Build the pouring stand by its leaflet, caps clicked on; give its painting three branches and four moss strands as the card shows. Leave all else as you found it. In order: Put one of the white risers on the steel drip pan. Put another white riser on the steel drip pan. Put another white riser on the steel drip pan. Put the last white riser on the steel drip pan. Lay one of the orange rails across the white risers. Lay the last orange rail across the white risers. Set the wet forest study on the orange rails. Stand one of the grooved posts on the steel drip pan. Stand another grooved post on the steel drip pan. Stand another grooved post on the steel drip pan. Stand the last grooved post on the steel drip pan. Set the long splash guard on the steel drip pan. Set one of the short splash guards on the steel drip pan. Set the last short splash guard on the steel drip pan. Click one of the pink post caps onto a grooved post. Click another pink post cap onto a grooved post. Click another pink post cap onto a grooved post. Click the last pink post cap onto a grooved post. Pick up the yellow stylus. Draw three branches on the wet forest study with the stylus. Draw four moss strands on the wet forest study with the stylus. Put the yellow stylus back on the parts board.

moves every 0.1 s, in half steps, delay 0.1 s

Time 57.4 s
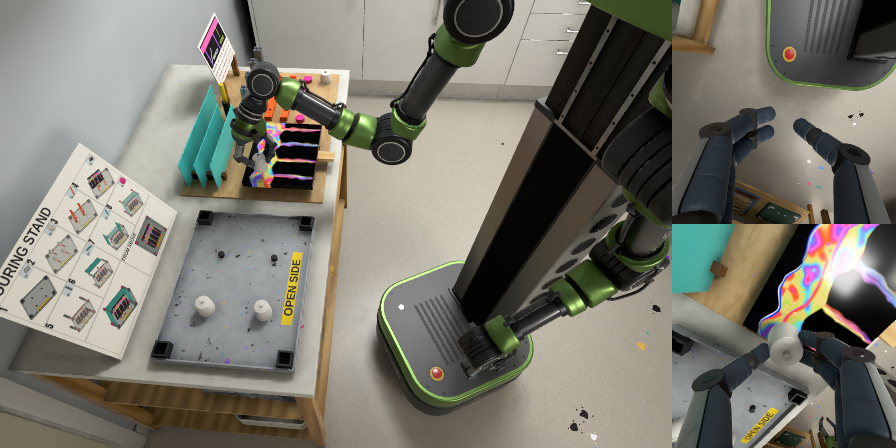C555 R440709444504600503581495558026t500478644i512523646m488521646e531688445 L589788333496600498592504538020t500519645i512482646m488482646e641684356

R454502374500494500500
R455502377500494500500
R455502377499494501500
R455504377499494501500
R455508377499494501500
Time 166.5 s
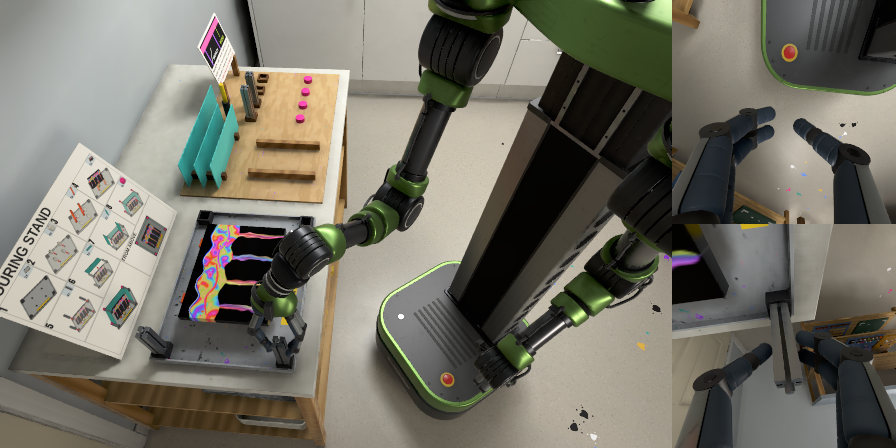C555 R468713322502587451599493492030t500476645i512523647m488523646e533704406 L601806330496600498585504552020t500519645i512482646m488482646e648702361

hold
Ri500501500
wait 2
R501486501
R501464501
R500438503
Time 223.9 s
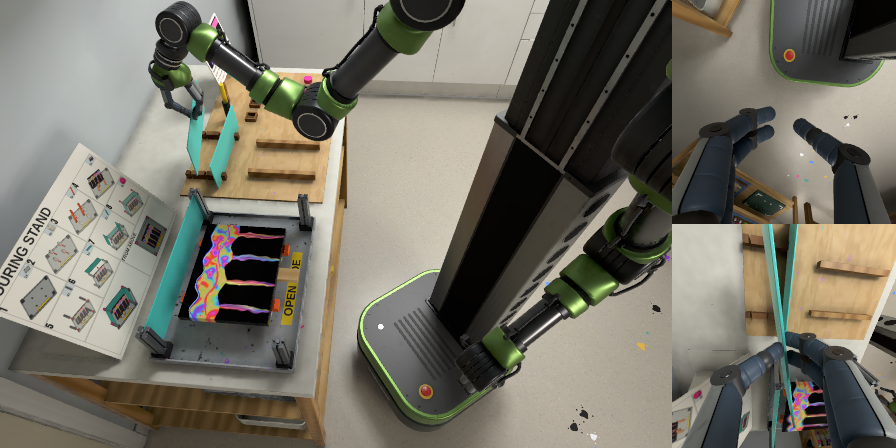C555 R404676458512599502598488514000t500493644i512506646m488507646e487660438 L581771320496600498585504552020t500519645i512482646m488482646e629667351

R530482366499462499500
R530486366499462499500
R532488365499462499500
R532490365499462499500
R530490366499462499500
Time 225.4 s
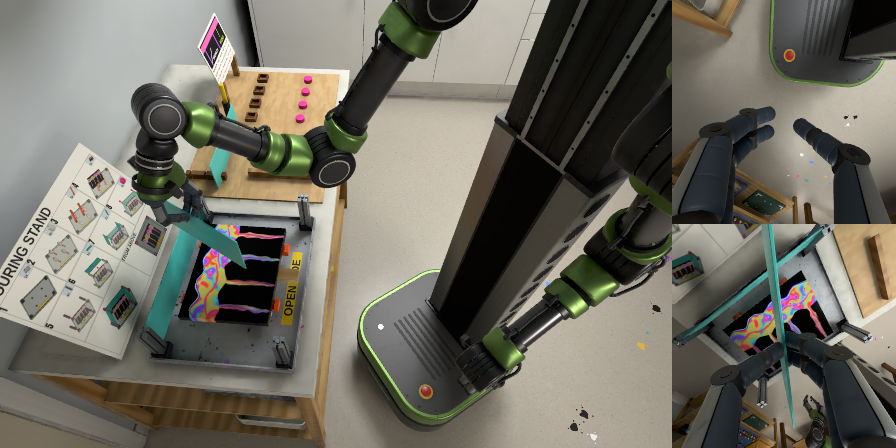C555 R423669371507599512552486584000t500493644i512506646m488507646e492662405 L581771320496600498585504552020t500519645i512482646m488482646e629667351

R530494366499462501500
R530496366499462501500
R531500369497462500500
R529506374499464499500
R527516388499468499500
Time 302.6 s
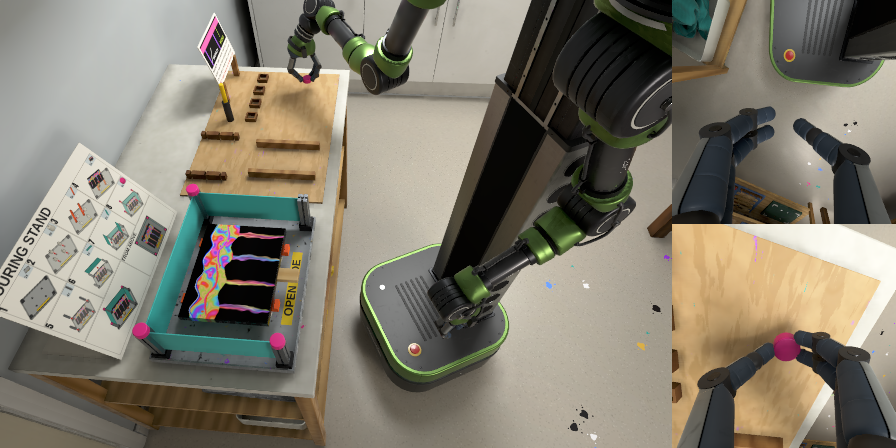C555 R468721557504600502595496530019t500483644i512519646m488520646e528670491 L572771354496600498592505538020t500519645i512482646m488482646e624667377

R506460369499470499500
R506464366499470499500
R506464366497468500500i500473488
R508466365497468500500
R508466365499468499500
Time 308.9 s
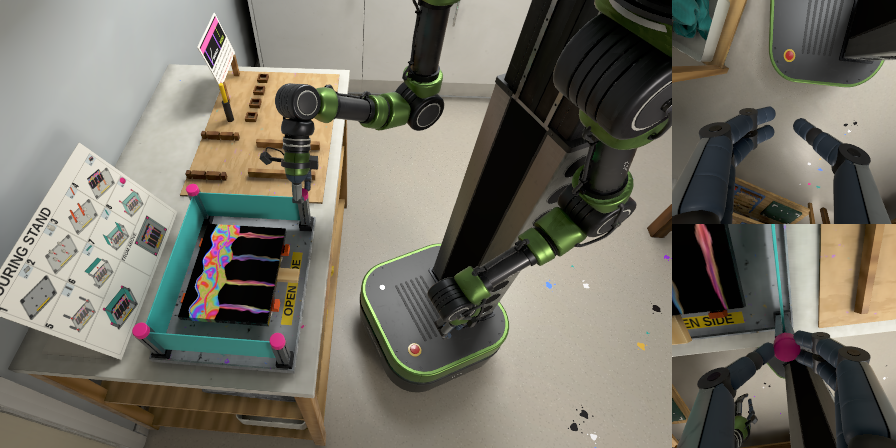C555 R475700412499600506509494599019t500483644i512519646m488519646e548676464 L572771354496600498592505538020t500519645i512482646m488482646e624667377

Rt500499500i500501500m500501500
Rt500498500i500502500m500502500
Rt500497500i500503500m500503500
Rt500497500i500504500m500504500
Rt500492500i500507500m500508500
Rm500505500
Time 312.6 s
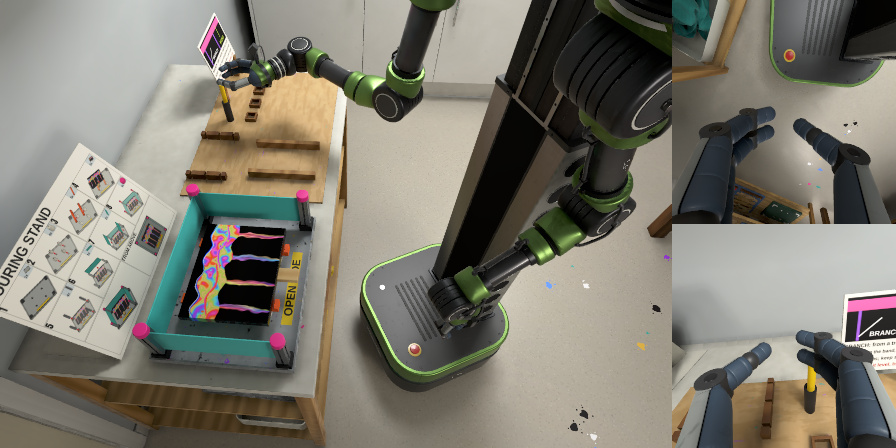C555 R412688515401511507507501600027t500477646i512521647m488522646e535675471 L572771354496600498592505538020t500519645i512482646m488482646e624667377

R474546544501502517500
R490540520500502508500
R500526503
R503514497
R503506497
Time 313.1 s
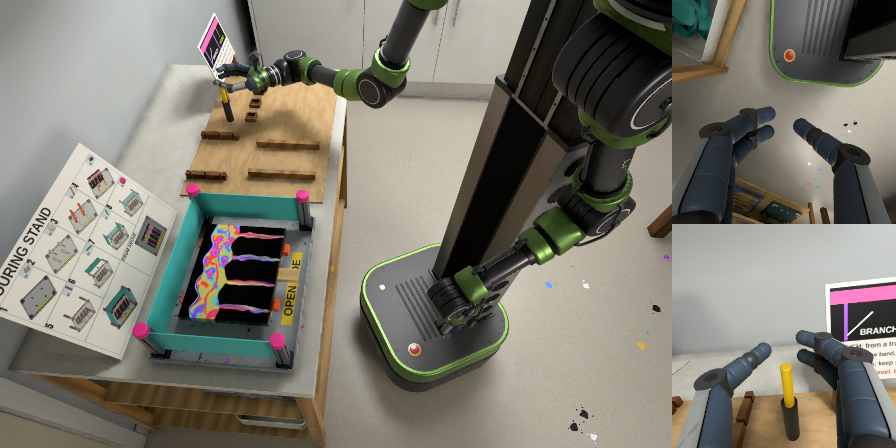C555 R407697523400500507507501600027t500477646i512521647m488522646e525672481 L572771354496600498592505538020t500519645i512482646m488482646e624667377

hold
hold
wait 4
R503496497
hold
hold
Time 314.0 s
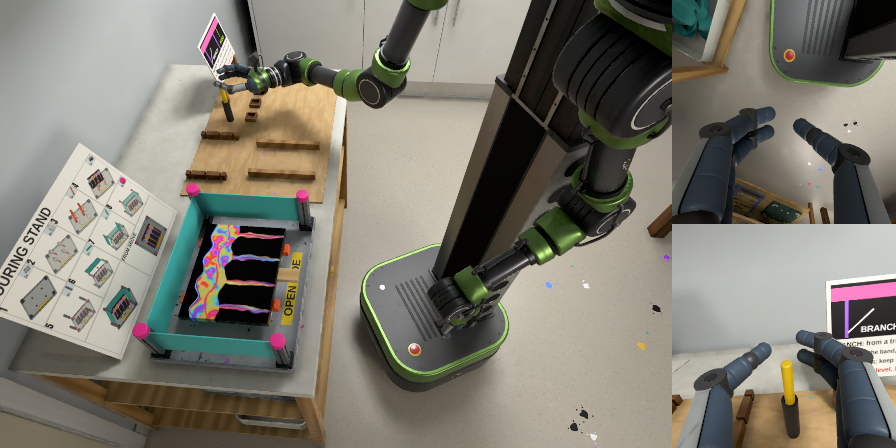C555 R407697523400500507507501600027t500477646i512521647m488522646e525672481 L572771354496600498592505538020t500519645i512482646m488482646e624667377

hold
R504514498
R504532498
R506548500
R504554498t500504500i500496500m500496500
R504548498t500505500i500495500
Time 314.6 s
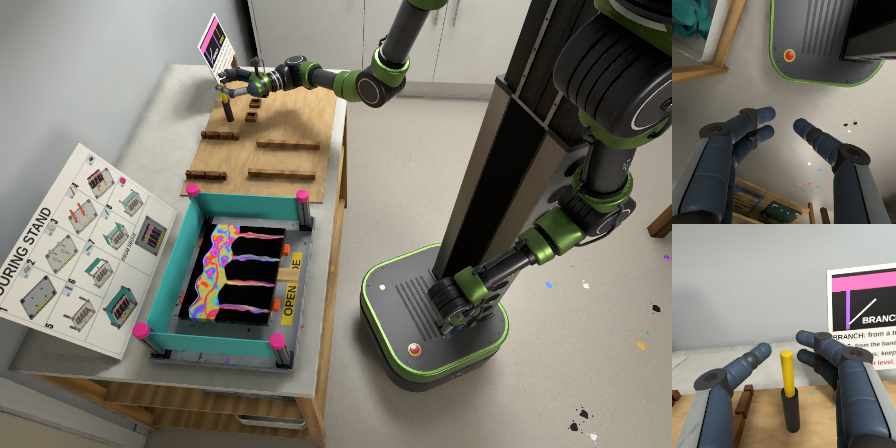C555 R408703522400500507507501600027t500477646i512521647m488522646e524671482 L572771354496600498592505538020t500519645i512482646m488482646e624667377

R501538499t500505500i500495500m500495500
R501522499t500505500i500495500m500495500
Rt500505500i500495500m500495500
Rt500505500i500495500m500495500
Rt500505500i500495500m500495500
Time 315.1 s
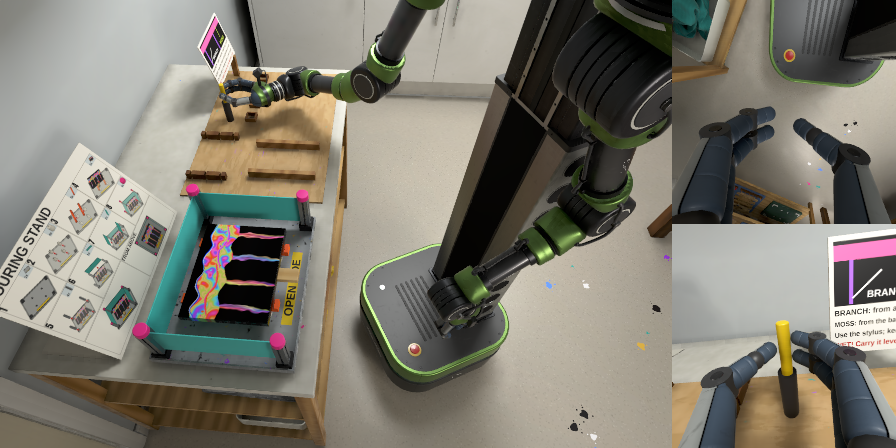C555 R408709522400500507507501600012t500485646i512514647m488515647e522670484 L572770354496600498592505538020t500519645i512482646m488482646e624667377

Rt500501500i500499500m500498500
R503496500t500513494i500490496m500491496
R503480500t500524486i500481490m500482491
R501460499t500532479i500474486m500475486
R501442499t500530481m500475487
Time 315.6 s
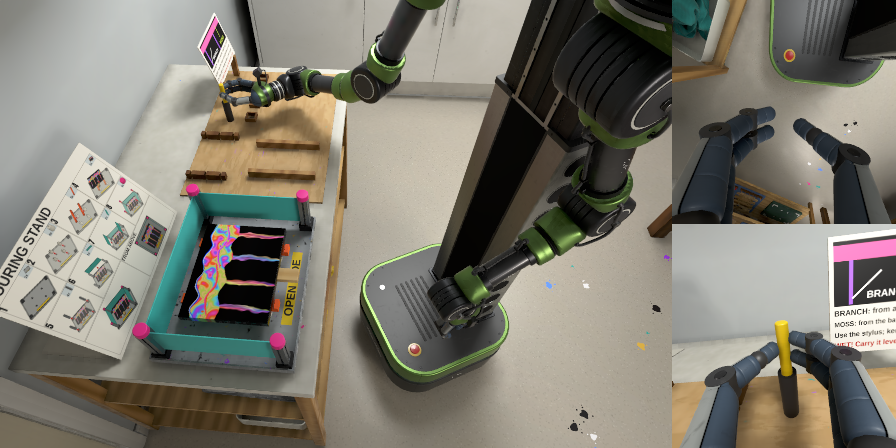C555 R408708522400500507507501600007t500488644i512513646m488513646e523671483 L572770354496600498592505538020t500519645i512482646m488482646e624667377

R503434497i500474486
R504430498t500528483i500473486m500474487
R501430499
R503428497
R502426489500498500500
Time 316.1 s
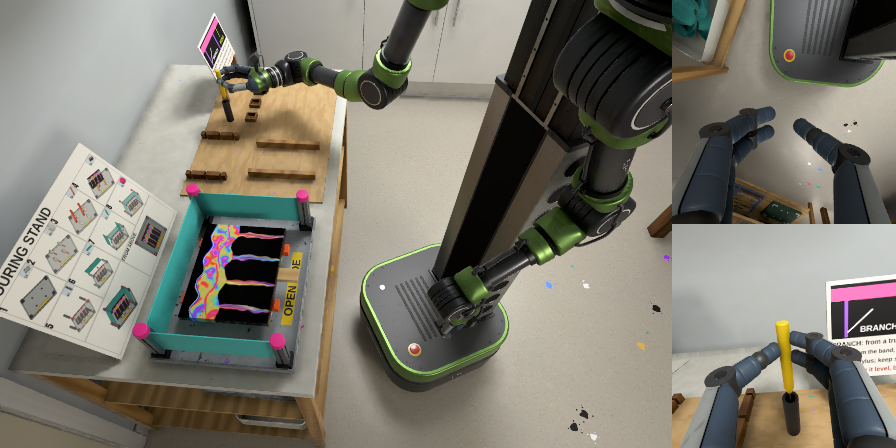C555 R408694522400501508508501600006t500489644i512513646m488513646e527672479 L572771354496600498592505538020t500519645i512482646m488482646e624667377

R509426463499494499500
R514428433497490497500
R520436403496488496500
R524450382497484495500
R526466371497482495500
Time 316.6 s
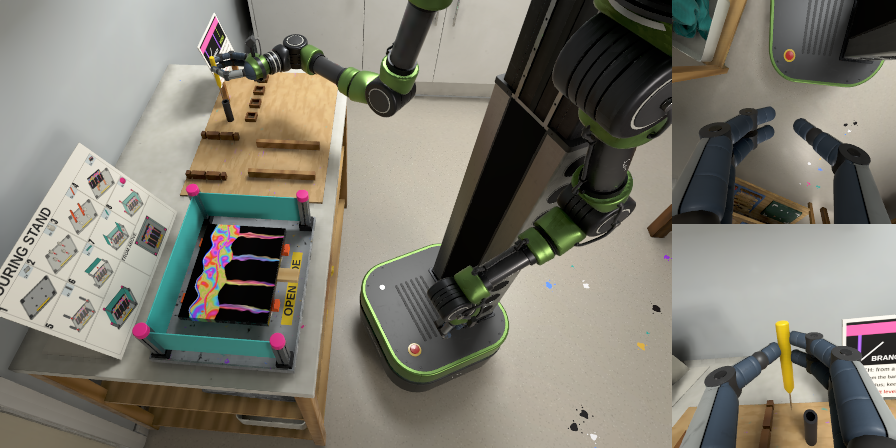C555 R410680513400503503503502600006t500489644i512513646m488513646e532674473 L572770354496600498592505538020t500519645i512482646m488482646e624667377

R526478368495482493500
R526486368495482493500
R526492368495482493500
R528494367495480493500
R528496367495480493500
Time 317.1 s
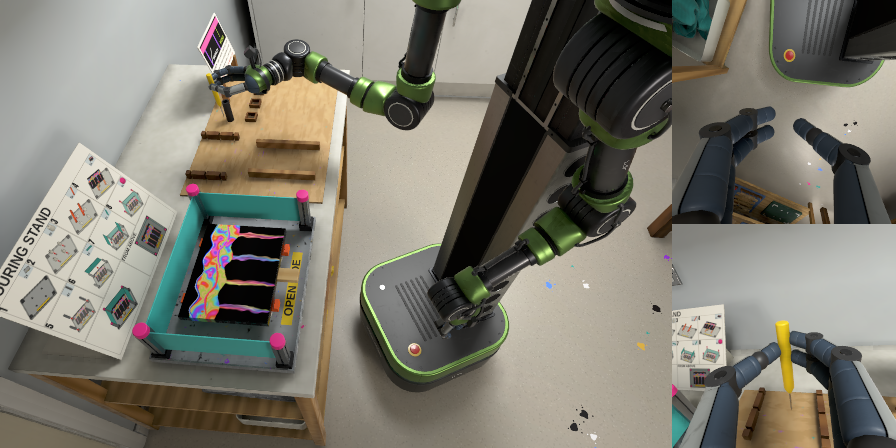C555 R416675481401509489489506599006t500489644i512513646m488513646e546676462 L572771354496600498592505538020t500519645i512482646m488482646e624667377

R528496367495480493500
R526496368497480492500
R525496367497482492500
R525496367497482492500
R528496367495480493500
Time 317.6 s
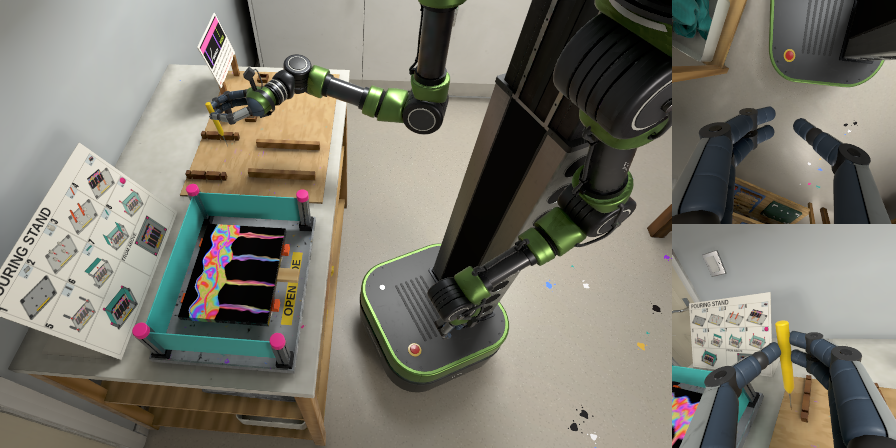C555 R421675451404515475476510597006t500489644i512513646m488513646e554675460 L572771354496600498592505538020t500519645i512482646m488482646e624667377

R526496368495480493500
R526496368497480492500t500527484i500473485m500474486
R526498368497480492500
R526498368497480492500
R525496367497480492500
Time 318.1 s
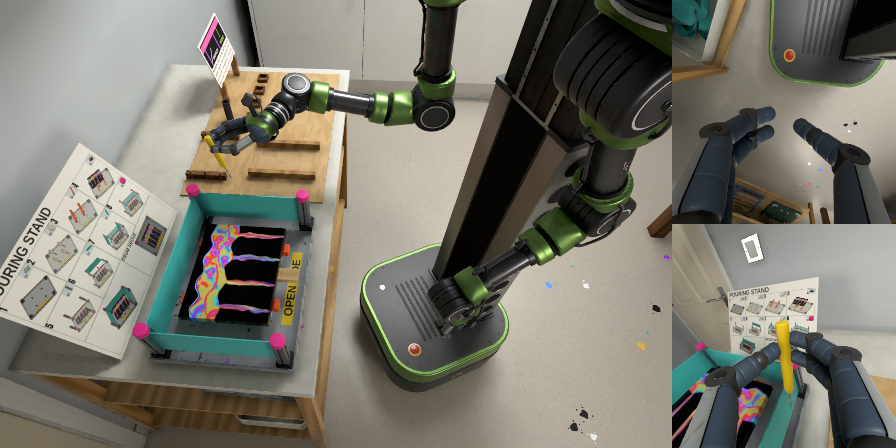C555 R426674424409519463465514593006t500489644i512513646m488513646e557675463 L572771354496600498592505538020t500519645i512482646m488482646e624667377

R525496367497482492500
R525496367497482492500
R525496367498480493500
R525496367500480492500
R525498367498480490500
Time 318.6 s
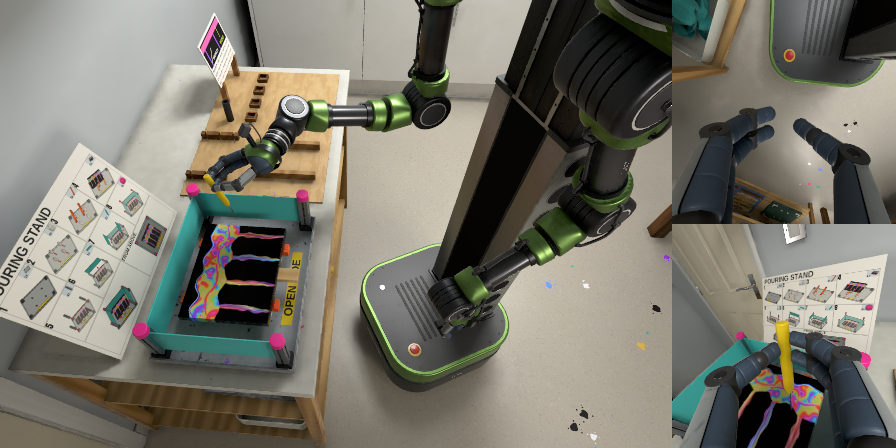C555 R432674395416524451454518587006t500489644i512512646m488513646e552675465 L572771354496600498592505538020t500519645i512482646m488482646e624667377

R525500367498480490500
R525506367498480490500
R523510368500482492500
R524522371500482492500
R523532378498482493500
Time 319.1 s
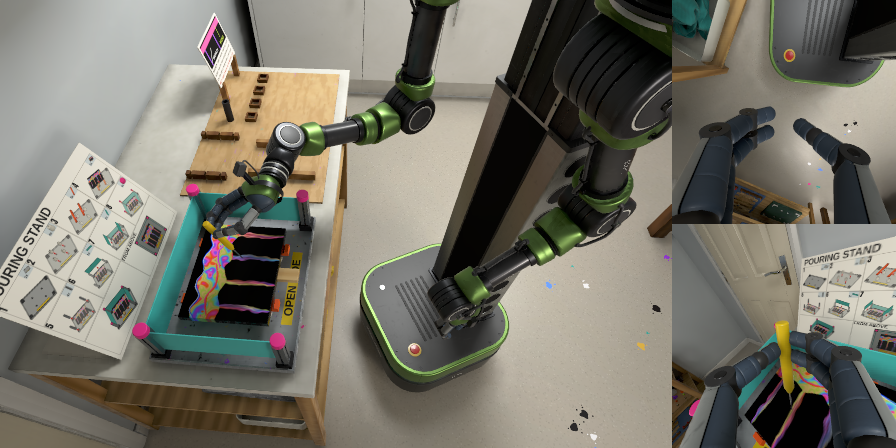C555 R438675362427529439443522579006t500489644i512512646m488513646e538675458 L572771354496600498592505538020t500519645i512482646m488482646e624667377

R521548398498484493500
R515556425498488493500
R509556457t500527485m500473485
R506546481
R504534496
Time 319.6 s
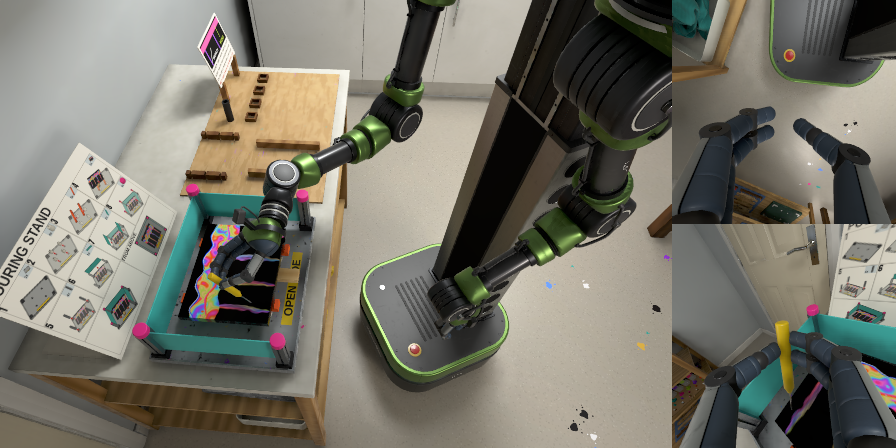C555 R442685344434532432437526574006t500489644i512512646m488513646e533674452 L572771354496600498592504538020t500519645i512482646m488482646e624667377

R501526501
R501516501
R499508501
hold
R501500501
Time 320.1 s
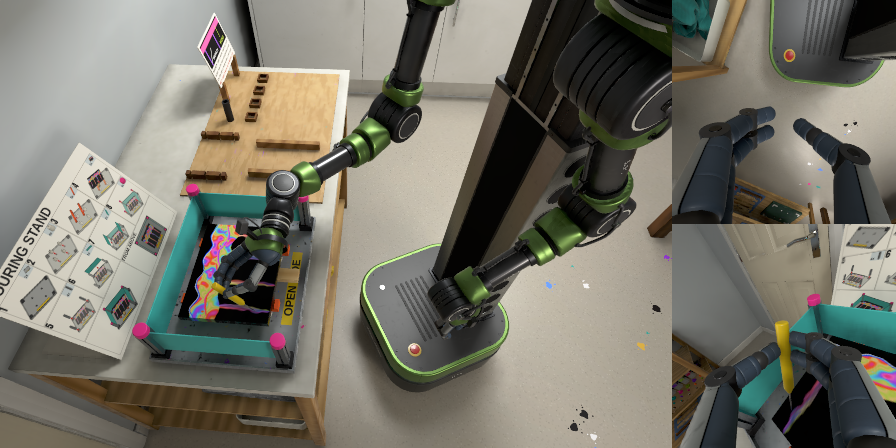C555 R442691343434532432437526573006t500489644i512512646m488512646e532674451 L572771354496600498592505538020t500519645i512482646m488482646e624667377

hold
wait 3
R502500504
hold
hold
R500498503
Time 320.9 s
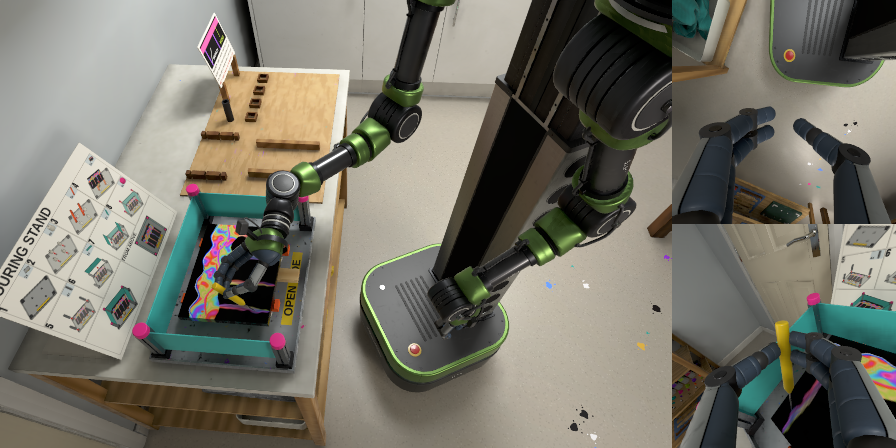C555 R442691344434532432437526573006t500489644i512512646m488512646e532674451 L572771354496600498592505538020t500519645i512482646m488482646e624667377

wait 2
R501502501
R500506503
R500510503
R500512503
R501510501
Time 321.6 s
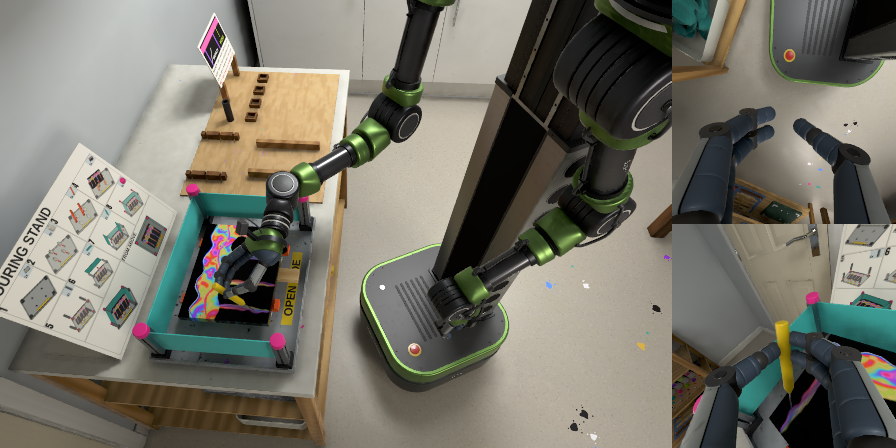C555 R441692344434532432437526573006t500489644i512512646m488512646e532674451 L572771354496600498592505538020t500519645i512482646m488482646e624667377

R501506501
R499502504
R495502509t500526486i500472485
R487500518
R480500525
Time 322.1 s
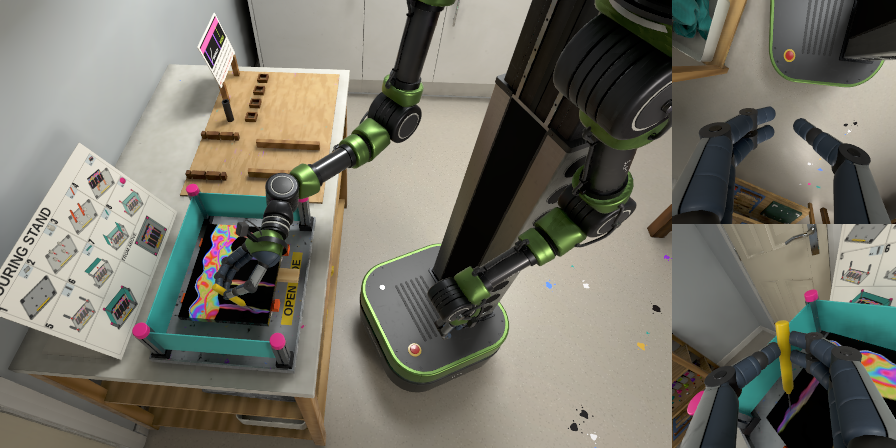C555 R441694344434532432437526573006t500488644i512512646m488512646e532674451 L572771354496600498592505538020t500519645i512482646m488482646e624667377

R476500533
R475500534500500500500
R476498533
R478498528
R486496519
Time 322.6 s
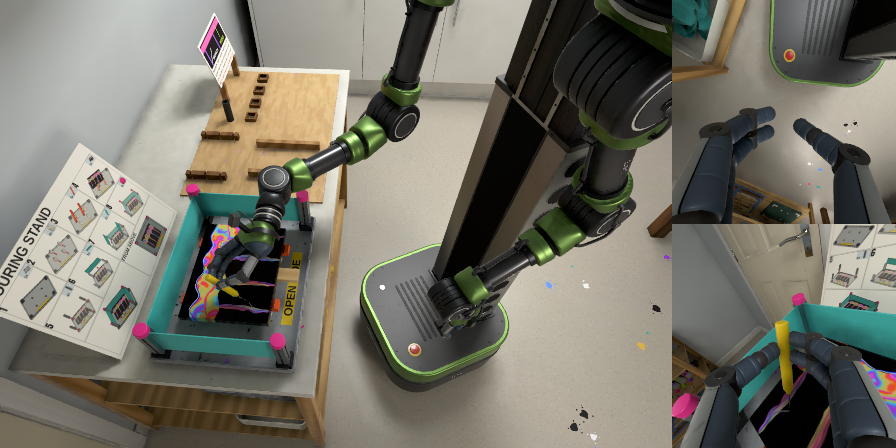C555 R436694351434532432437526573006t500488644i512512646m488512646e531674452 L572771354496600498592505538020t500519645i512482646m488482646e624667377

R492496512
R499490504
R503486505
R518484516
R533488529
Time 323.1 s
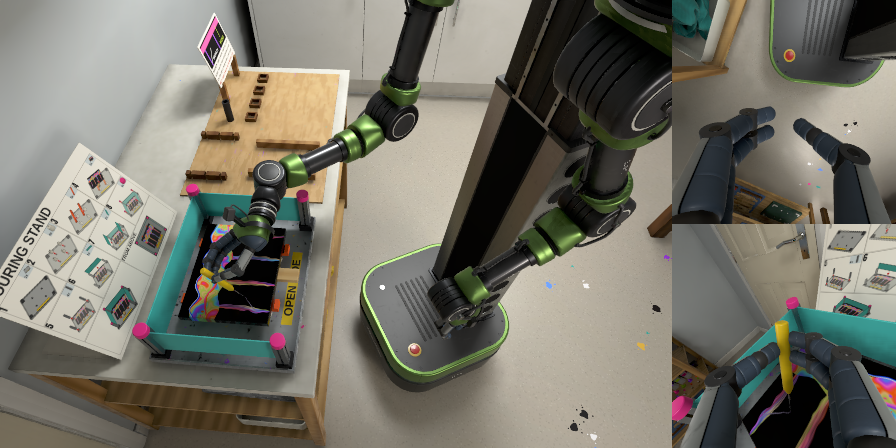C555 R434693353434532432437526573007t500488644i512512646m488512646e530674453 L572771354496600498592504538020t500519645i512482646m488482646e624667377

R546494541
R549502544
R537508533
R519510517
R504510504
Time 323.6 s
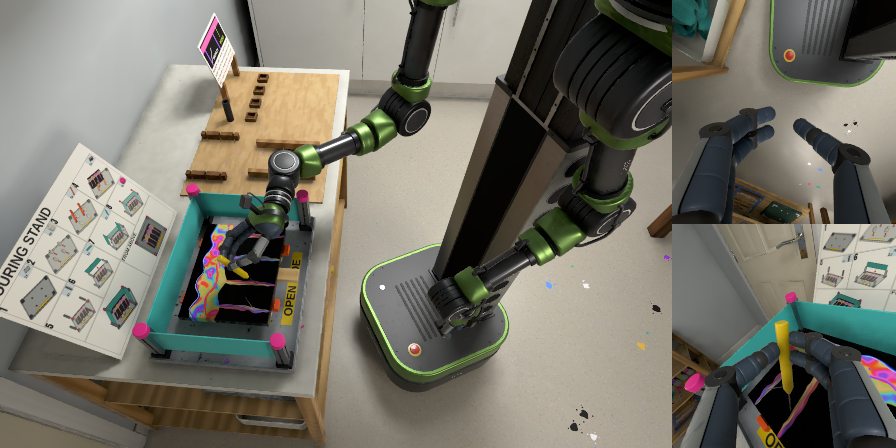C555 R442692361434532432437526573006t500488644i512512646m488512646e539675459 L572771354496600498592505538020t500519645i512482646m488482646e624667377

R500508500
R497504503
R495502509
R490500518
R483500525
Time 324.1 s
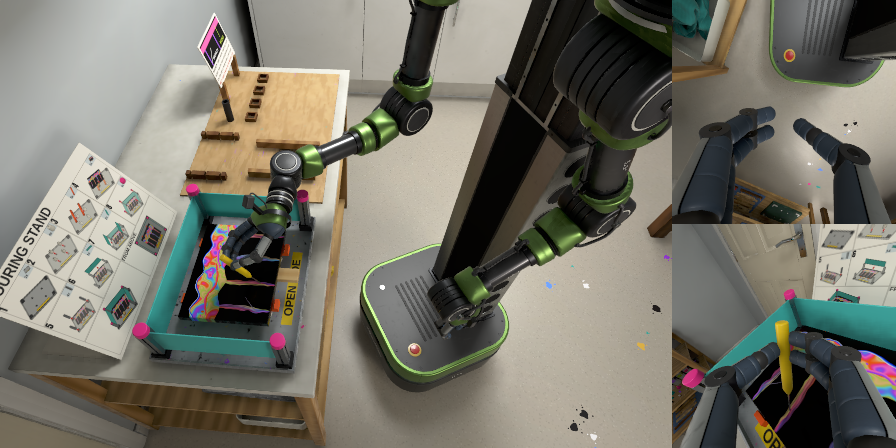C555 R442694361434532432437526573007t500488644i512512646m488512646e540675459 L572771354496600498592505538020t500519645i512482646m488482646e624667377

R475500531
R474500533
R474500533
R478498528
R486496519
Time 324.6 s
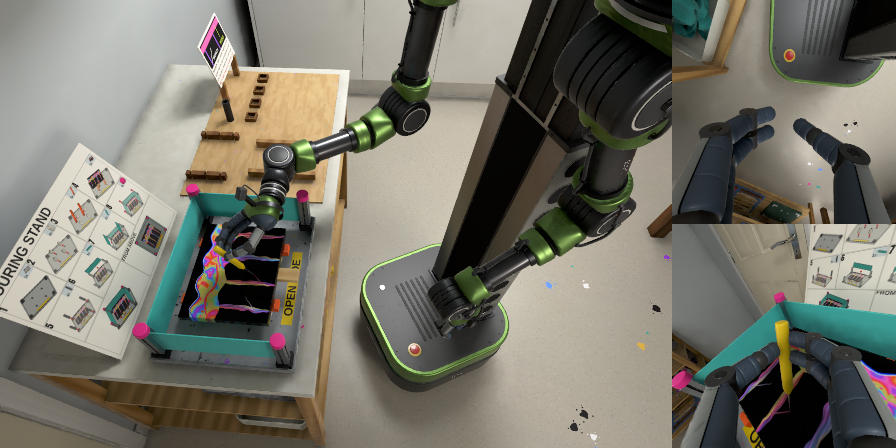C555 R437694368434532432437526573007t500488644i512512646m488512646e538675459 L572771354496600498592505538020t500519645i512482646m488482646e624667377

R494494510
R499490504i500472484
R502486504
R516484515
R534488528
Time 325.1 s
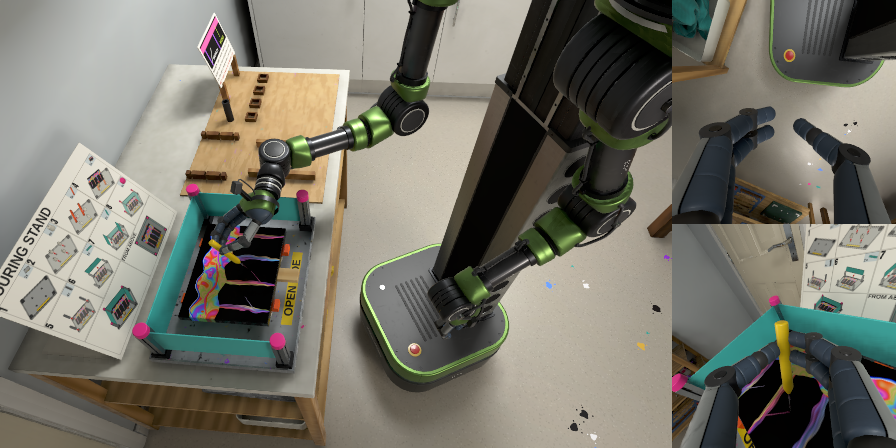C555 R435692370434532432437526573006t500488644i512512646m488512646e538675459 L572771354496600498592504538020t500519645i512482646m488482646e624667377

R549494538
R552502541
R537508530
R519512517
R506512505
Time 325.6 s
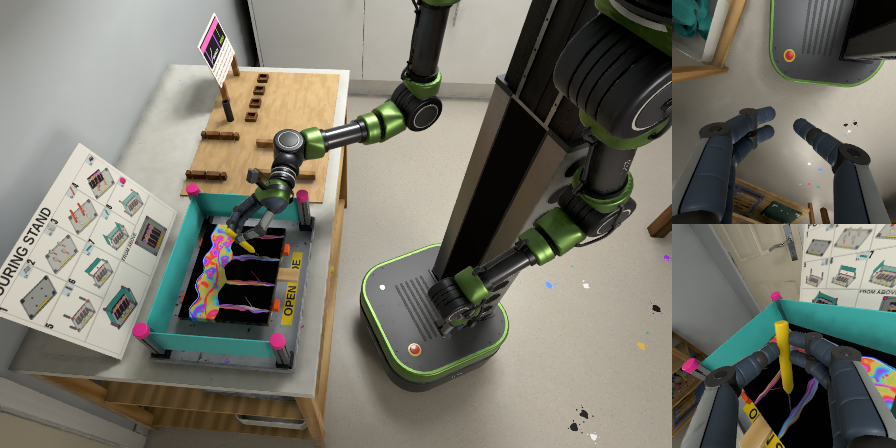C555 R443692377434532432437526573006t500488644i512512646m488512646e547676464 L572771354496600498592505538020t500519645i512482646m488482646e624667377

R501510501
R497504503
R495502509
R487500518
R480500525
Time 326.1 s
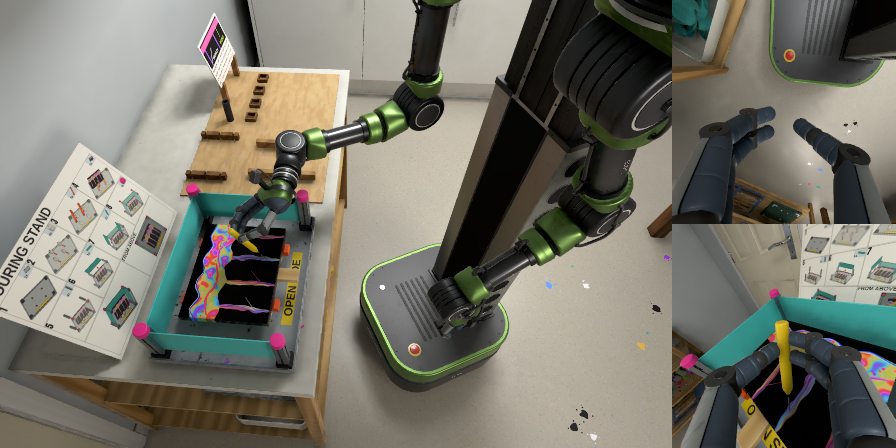C555 R443694379434532432437526573006t500488645i512512646m488511646e548676464 L572771354496600498592505538020t500519645i512482646m488482646e624667377

R475500531
R474500533
R475500531
R478498528
R486496519
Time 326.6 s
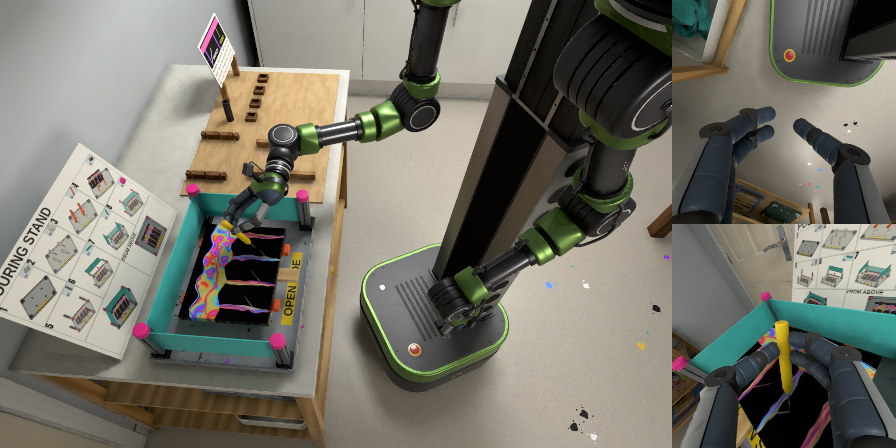C555 R438694384434532432437526573006t500488645i512512646m488512646e545676463 L572771354496600498592505538020t500519645i512482646m488482646e624667377

R492496512
R497492503
R500488500
R500488500
hold
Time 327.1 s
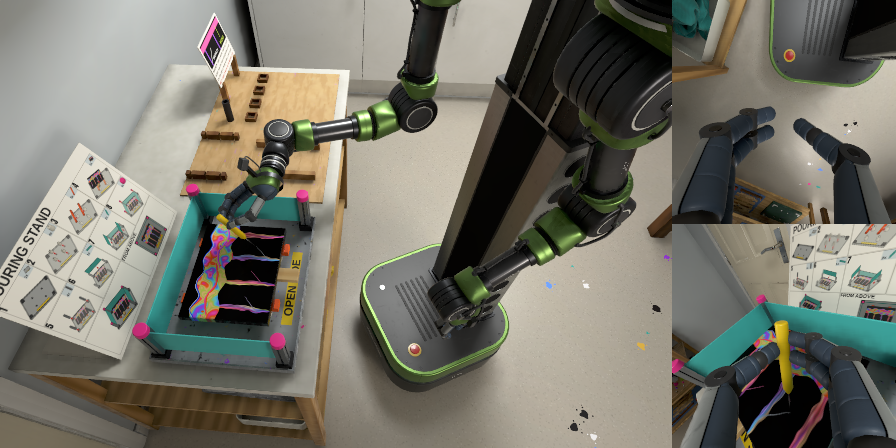C555 R436693387434532432437526573006t500488645i512512646m488512646e544676462 L572771354496600498592505538020t500519645i512482646m488482646e624667377

hold
hold
R503482500501498501500
R503468500503494503500
R503460500505488507500
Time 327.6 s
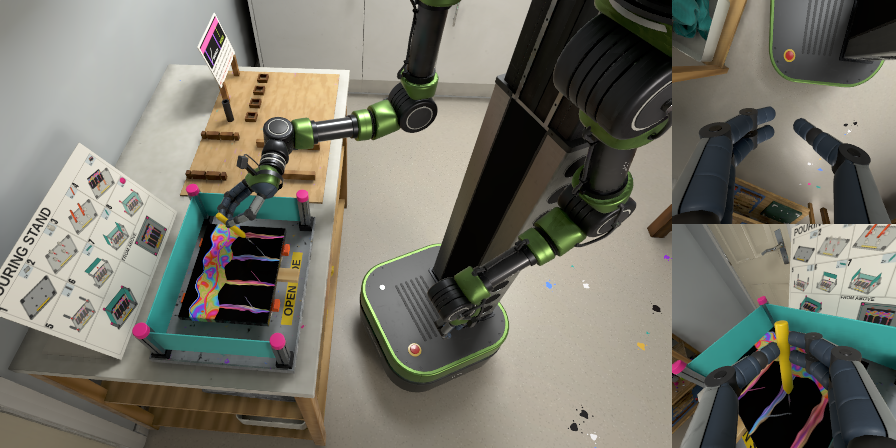C555 R436691387435532432437526573006t500488645i512512646m488512646e544676462 L572771354496600498592505538020t500519645i512482646m488482646e624667377

R500466500506484511500
R500474500508480515500
R500480500509478516500
R501484499508476518500
R500486500508476518500
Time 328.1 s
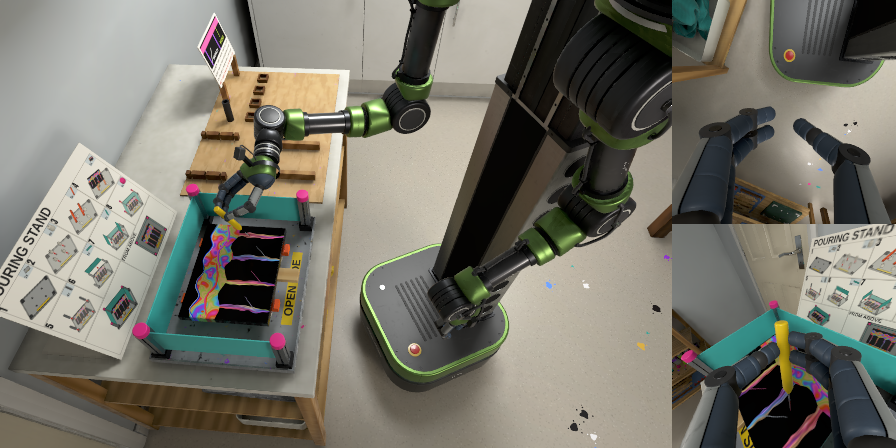C555 R436684386441530425425515565006t500488645i512512646m488512646e540675461 L572771354496600498592505538020t500519645i512482646m488482646e624667377

R500490500505476518500
R500492500505476518500
R501494499502476518500
R501494499502478518500
R503496500501478520500
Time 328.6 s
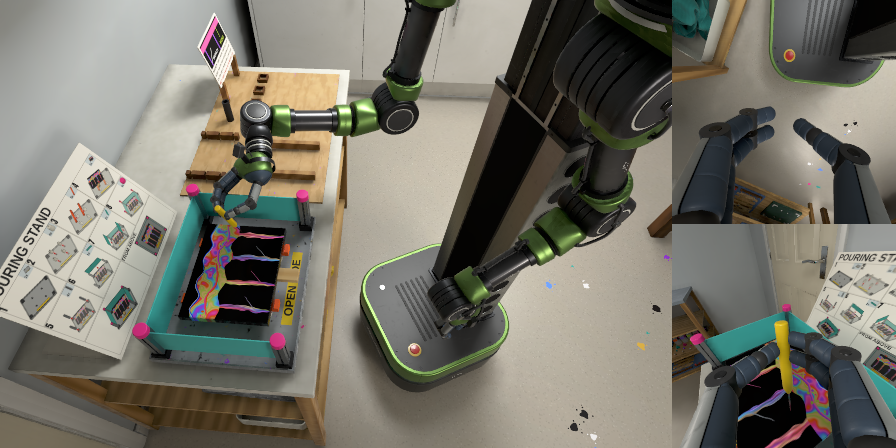C555 R436683386452526416414502550006t500488645i512512646m488512646e533675460 L572771354496600498592505538020t500519645i512482646m488482646e624667377

R501496499501476520500
R501498499498476520500
R501498499497476519500
R500502500497476519500
R500504500494476519500
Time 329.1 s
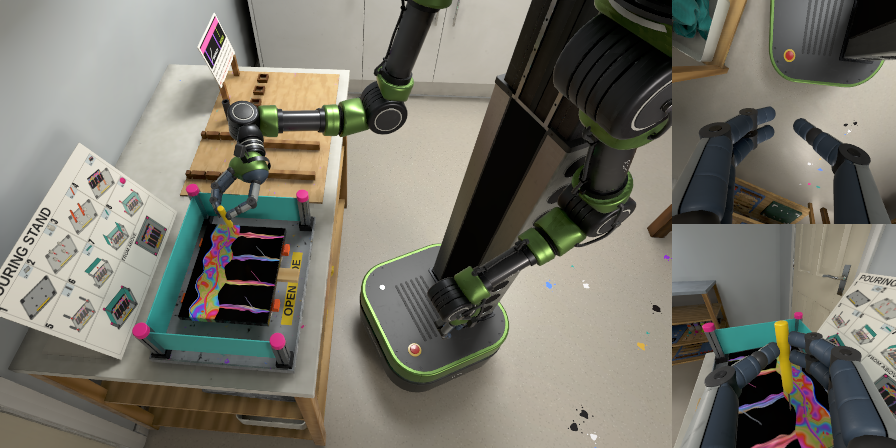C555 R437682385464519409407489535006t500488645i512512646m488512646e526674459 L572771354496600498592505538020t500519645i512482646m488482646e624667377

R500508500494476519500
R501512499493478517500
R501520499494480516500
R501526499494482513500
R503528500495488509500
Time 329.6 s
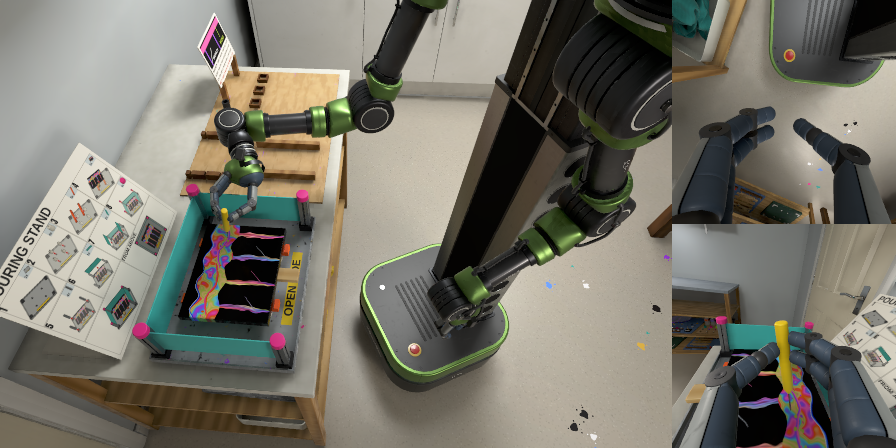C555 R436685385478510403405477519006t500488645i512512646m488512646e518671458 L572771354496600498592504538020t500519645i512482646m488482646e624667377

R503526500
R503520500
R501512501
hold
hold
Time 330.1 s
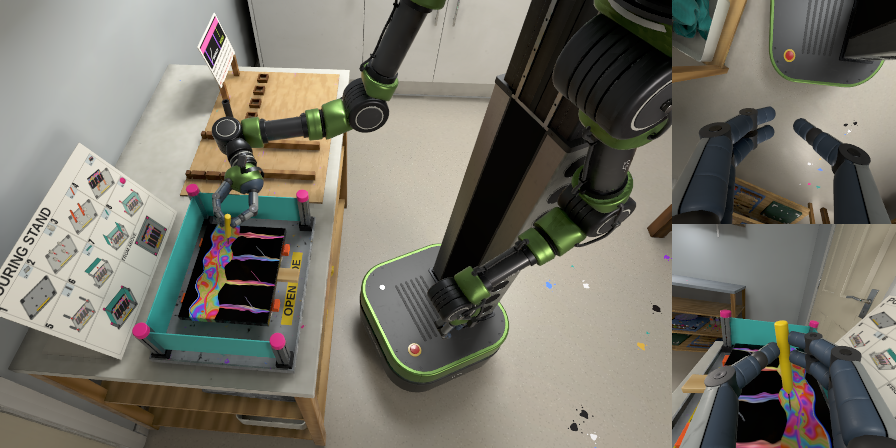C555 R437690385482507402404475516006t500488645i512512646m488512646e514670457 L572771354496600498592505538020t500519645i512482646m488482646e624667377

hold
R501504501
R503508500500498503500
R503512500
R503512500
R501510501
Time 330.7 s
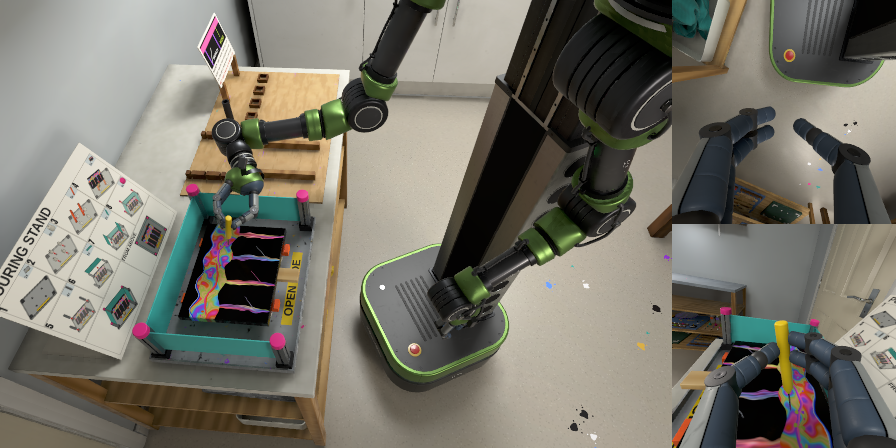C555 R437692385482507402405474515006t500488645i512512646m488512646e514670457 L572771354496600498592505538020t500519645i512482646m488482646e624667377

R503506503
R507504501
R514502499
R524500497
R534500498
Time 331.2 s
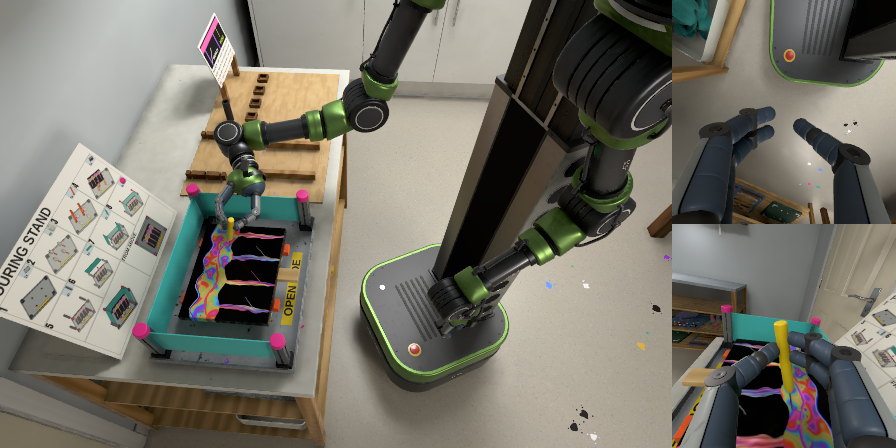C555 R438693385482507402405474515006t500488645i512511646m488512646e515671457 L572771354496600498592505538020t500519645i512482646m488482646e624667377

R541498496
R545498497
R542498498
R537500498
R525498499
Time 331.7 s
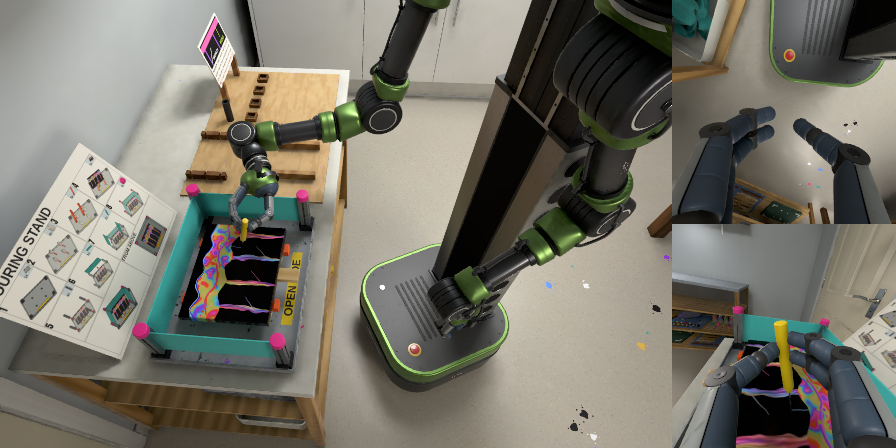C555 R446693384482507402405474515006t500488645i512511646m488512646e522673458 L572771354496600498592505538020t500519645i512482646m488482646e624667377

R516496501
R508492500
R501488499
R489484488
R474486475
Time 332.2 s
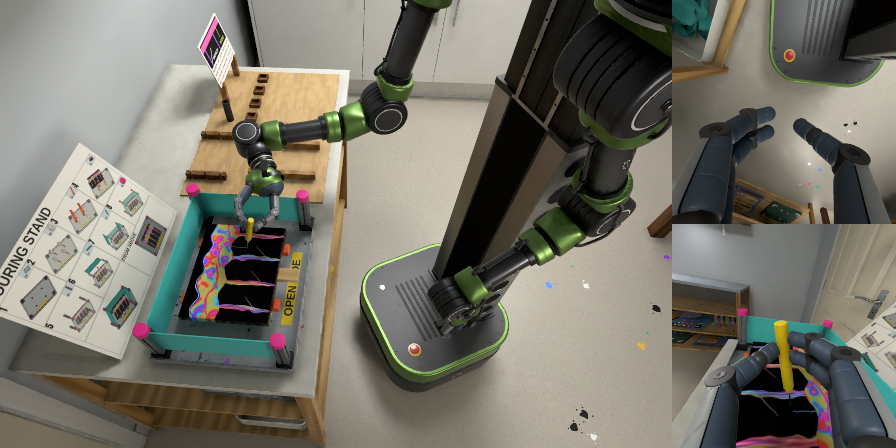C555 R448692384482507402405474515006t500488645i512511646m488512646e526674459 L572771354496600498592505538020t500519645i512482646m488482646e624667377

R459490458
R449496452
R448500451
R455506457
R471510472
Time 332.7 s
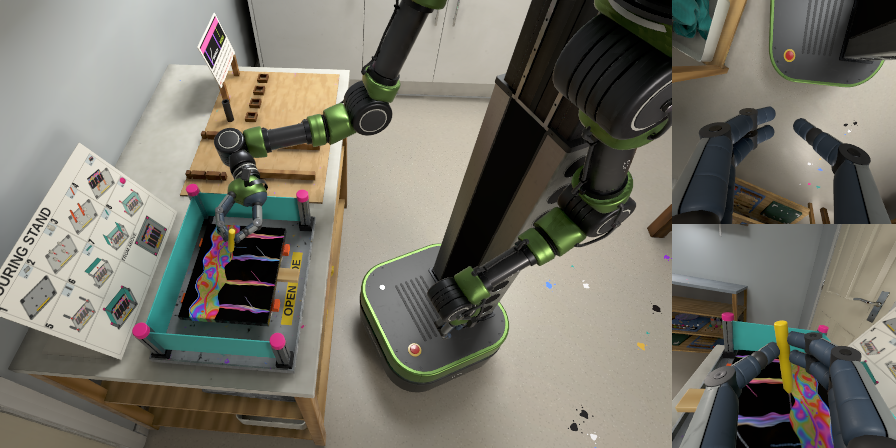C555 R438691374482507402405474515006t500488645i512511646m488512646e513670454 L572771354496600498592504538020t500519645i512482646m488482646e624667377

R488510487
R500508497
R503506500500502500500
R507504501
R513502501
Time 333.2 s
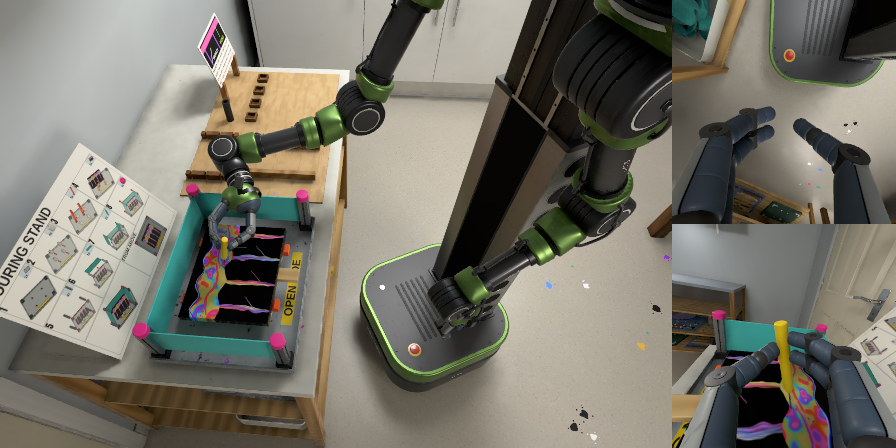C555 R436693372482507402405474516006t500488645i512511646m488512646e511669453 L572771354496600498592505538020t500519645i512482646m488482646e624667377

R524500500
R534500498
R541500496
R544500496
R542498498
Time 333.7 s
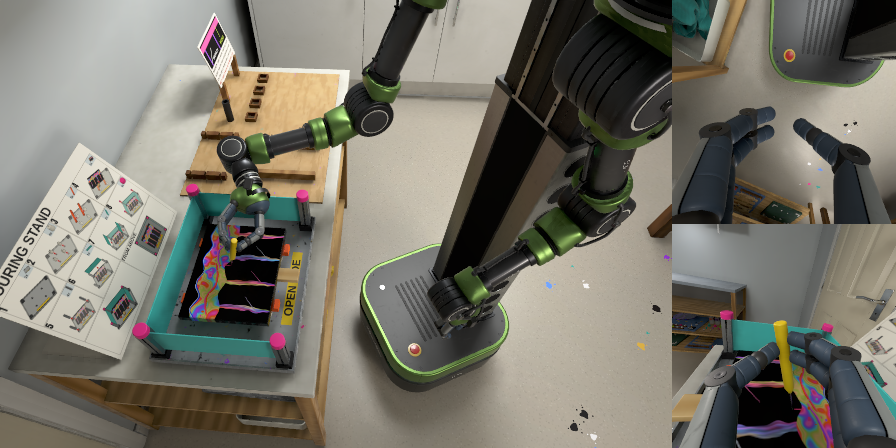C555 R442693372482507402405474516006t500488645i512511646m488512646e516671454 L572771354496600498592505538020t500519645i512482646m488482646e624667377

R538498499
R527498500
R514496499
R507492498
R503488500
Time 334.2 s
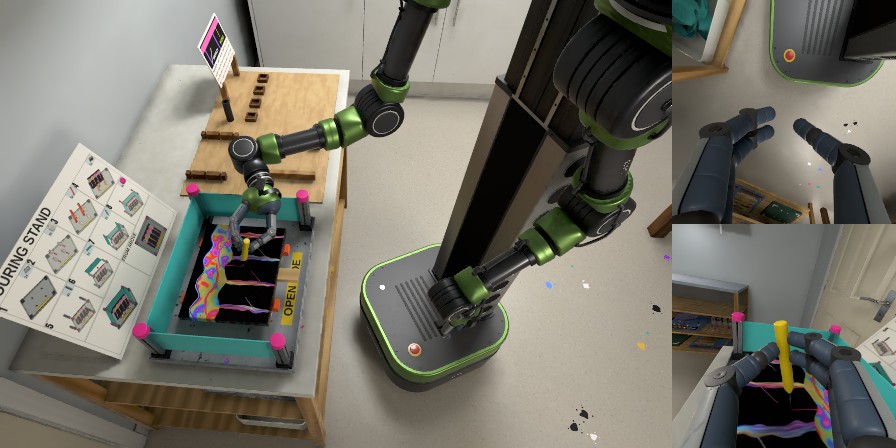C555 R448693371482507402405474516006t500488645i512511646m488512646e523673455 L572771354496600498592505538020t500519645i512482646m488482646e624667377

R503488500
hold
hold
hold
R499478501
R493460499
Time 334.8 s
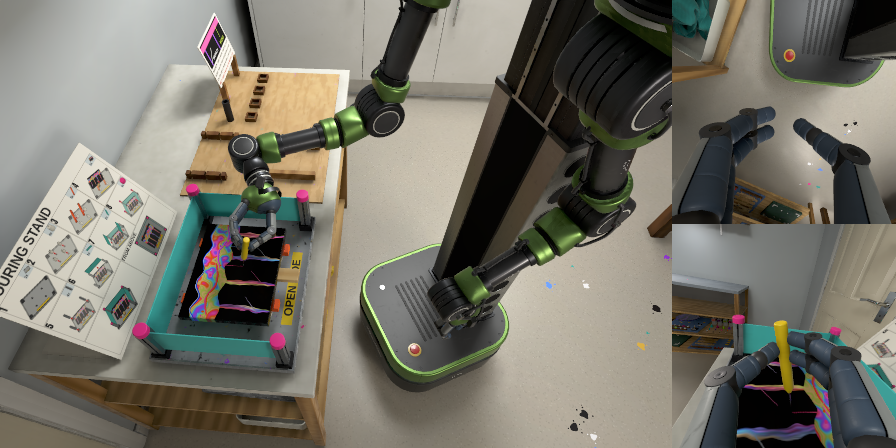C555 R448691371482507402405474516006t500488645i512511646m488512646e523673455 L572771354496600498592505538020t500519645i512482646m488482646e624667377

R468448493496498502500
R446454489493498502500
R437486487492498500500
R446520489494498500500
R467538495
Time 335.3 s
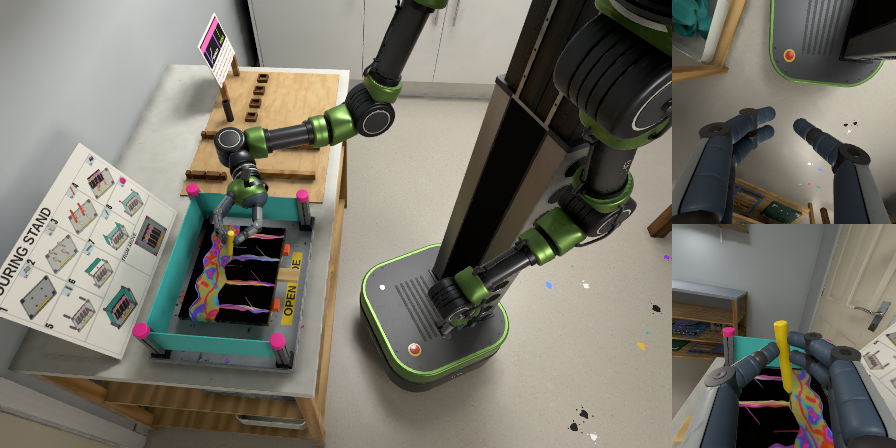C555 R440683369483504402405474516006t500488645i512511646m488512646e515670453 L572771354496600498592505538020t500519645i512482646m488482646e624667377

R486534498499500501500
R499522501
R503510500
hold
hold
